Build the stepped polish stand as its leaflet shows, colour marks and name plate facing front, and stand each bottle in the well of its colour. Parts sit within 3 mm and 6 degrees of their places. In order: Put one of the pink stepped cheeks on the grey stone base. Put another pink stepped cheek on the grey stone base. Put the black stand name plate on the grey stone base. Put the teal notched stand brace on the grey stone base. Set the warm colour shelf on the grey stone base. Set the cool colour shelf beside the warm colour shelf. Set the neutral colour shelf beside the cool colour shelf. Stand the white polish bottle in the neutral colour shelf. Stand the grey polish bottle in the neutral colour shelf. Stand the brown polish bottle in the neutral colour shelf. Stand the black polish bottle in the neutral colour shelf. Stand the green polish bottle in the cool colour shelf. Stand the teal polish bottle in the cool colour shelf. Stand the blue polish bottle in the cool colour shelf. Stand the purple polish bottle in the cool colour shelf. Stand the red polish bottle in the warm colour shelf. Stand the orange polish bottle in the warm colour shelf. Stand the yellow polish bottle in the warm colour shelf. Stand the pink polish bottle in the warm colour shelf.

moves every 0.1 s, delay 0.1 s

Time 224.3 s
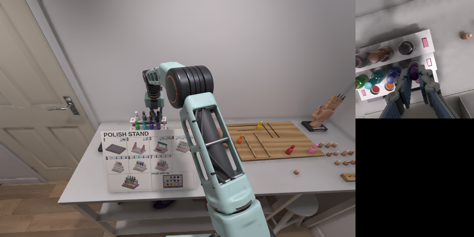C540 R472638410500599511600499503014e506541326 E498540

R500505500
R500504500
R500503500
R500503500
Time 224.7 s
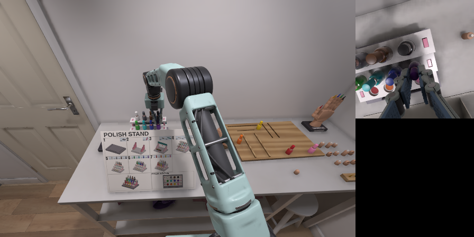C540 R472640410500599511600499503014e505541327 E498540

R500502500
hold
hold
R500500500500500500510
hold
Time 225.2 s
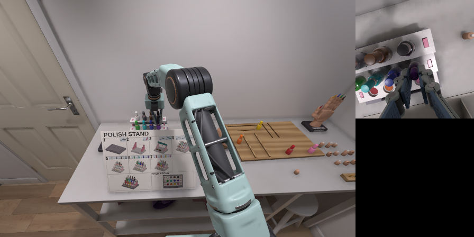C540 R472641410500599511600499503014e505542327 E498540

hold
hold
hold
hold
R500490500
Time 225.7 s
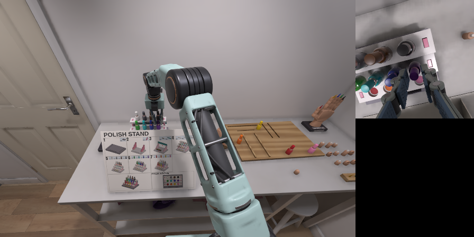C540 R472641410500599511600499503025e505542327 E498540

R501480500
R508478498
R519482496500501500506
R534488495500502500500
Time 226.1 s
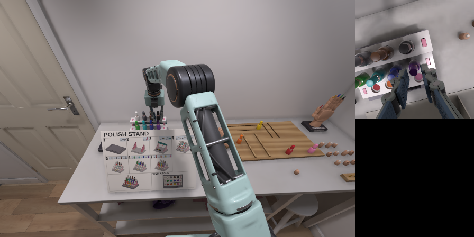C540 R473634410500599511600499503025e507539325 E498540

R545494493500502500500e526480491
R551498491500503500500
R554499491500504500500
R553500490499505500500
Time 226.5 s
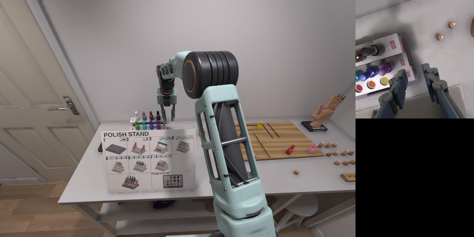C540 R492631407501599511600499499031e516530320 E498540

R553500491499505500500
R553499491500504499500
R553499491500504499500
R553500491499505500500
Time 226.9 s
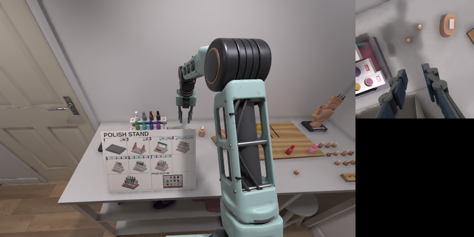C540 R515631402501599511600500492031e526524315 E498540

R554500491499505500500
R553501491500504500500
R553500491500504500500
R554500491500505499500
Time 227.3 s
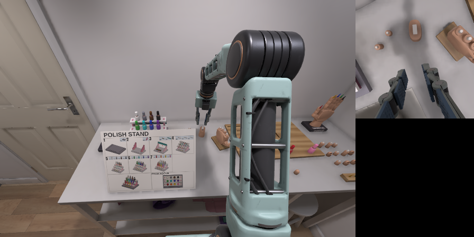C540 R538631398502599511599500486031e535521312 E498540

R554501491500505499500
R553502491500505500500
R553502491499505500500
R554502491499504500500
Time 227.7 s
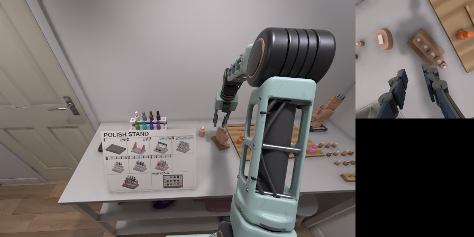C540 R561631393502599511598500479031e544521310 E498540

R552503491500504500500
R553504491500505499500
R554505491500505499500
R554507492500504500500
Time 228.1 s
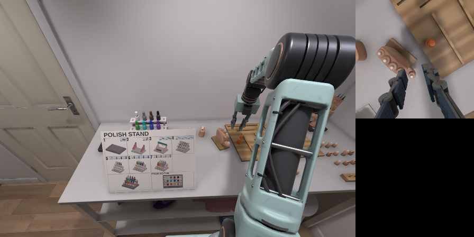C540 R585633389503599510596500472031e552523310 E498540

R553508491500504500500
R553509491500505500500
R553509492501505499500
R553510491501505499500
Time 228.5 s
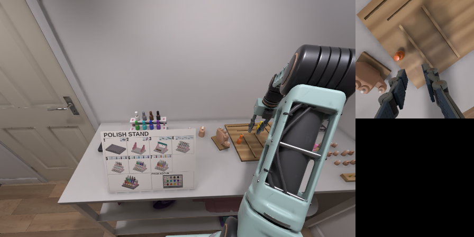C540 R608636384503600509594500466031e563528311 E498540

R552511491500504500500
R552512491500504500500
R552512491500505500500
R553512491501505499500
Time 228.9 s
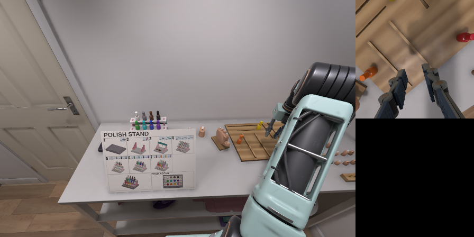C540 R631641380504600509592500460031e575537313 E498540

R553512491501504499500
R550512491500503499500
R544511493500503500500
R531511495
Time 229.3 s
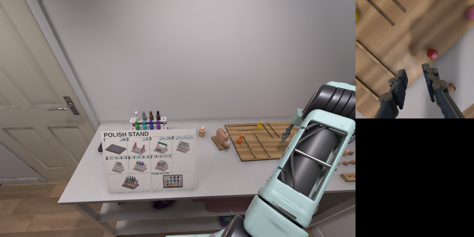C540 R653646376505600509589500454031e588550313 E498540

R518510497501501499500
R508505499
hold
hold
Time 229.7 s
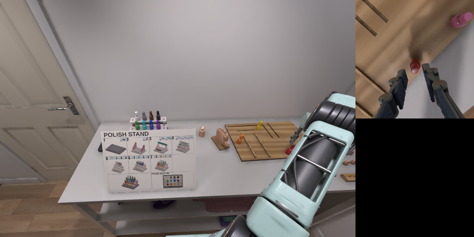C540 R663650374505599509588500452031e594559313 E498540

hold
R499506500
R499511500
R499516500
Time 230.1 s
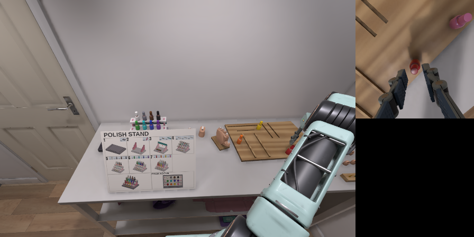C540 R663650374505599509588500452031e594559313 E498540

R500517500
R500515500
R500510500500500500479
R500506500
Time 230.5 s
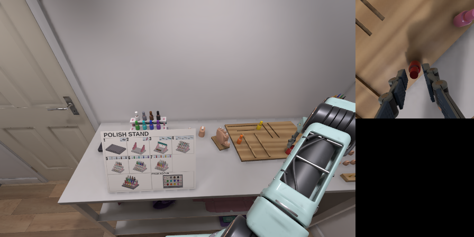C540 R663657374505599509588500453030e594561314 E498540

hold
hold
R500500500
hold
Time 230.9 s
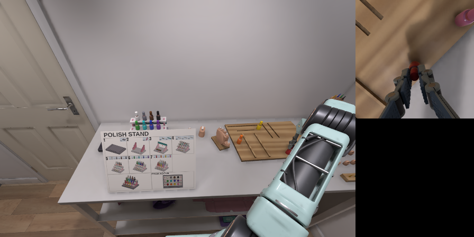C540 R663659374505599509588500453014e595562314 E498540

R500500500500500500494
R499499500
R496491500
R491482501
R477476503
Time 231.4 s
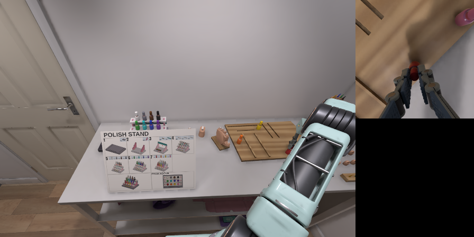C540 R662658374505599509588500453014e594561314 E498540

R464474504
R455473504
R452474504
R451476504
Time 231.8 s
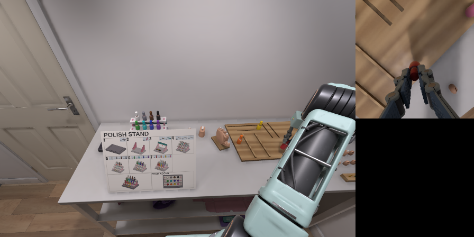C540 R648647375506599510588499452014e584545313 E498540

R452477504
R451477505
R451478505
R451479504499499501500
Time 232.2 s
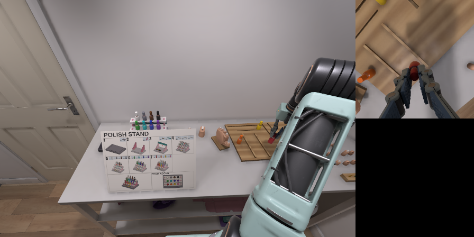C540 R627636378506599510588500452014e571531310 E498540

R451479504
R450480505
R450481505
R449483504499500500500
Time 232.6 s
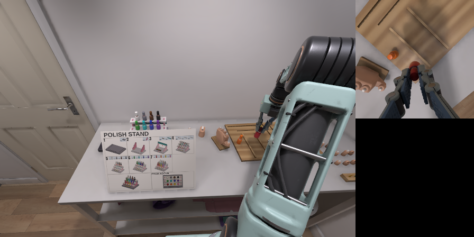C540 R605627380505599510588500453014e558522306 E498540

R449486504
R447489505
R447491505
R448493505
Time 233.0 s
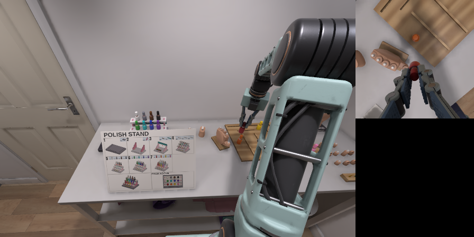C540 R583621383506599509588499453014e547516302 E498540

R447495504
R446497504
R446498505
R447499505
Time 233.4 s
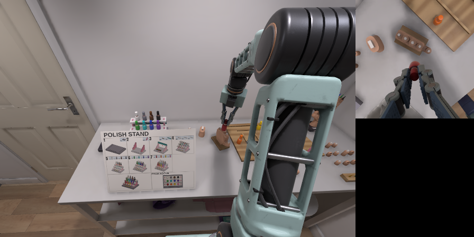C540 R560619385505599509588499453014e538514300 E498540

R447500505
R446501505
R446502505
R447503505
